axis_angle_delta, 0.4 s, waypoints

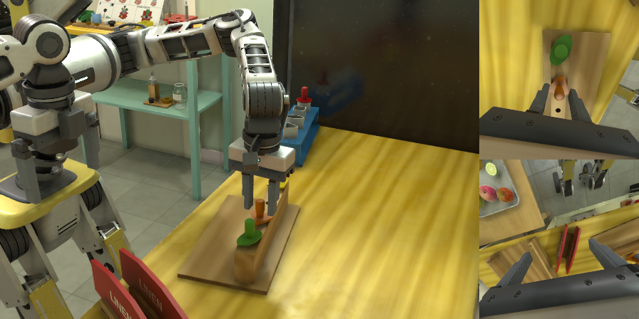R 321 -234 1111, 0 0 -100, 0 100 0, 110. L 511 42 971, -1 0 -100, -100 -3 1, 38. Base. Camera 903 -721 1497, -44 78 -45, 87 50 0

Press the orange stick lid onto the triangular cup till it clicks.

right position: 0.0 0.0 0.0
left position: 0.0 0.0 -1.0; rotation: 0.27 -0.70 -0.67 0.3
base: 0.0 0.0 0.0
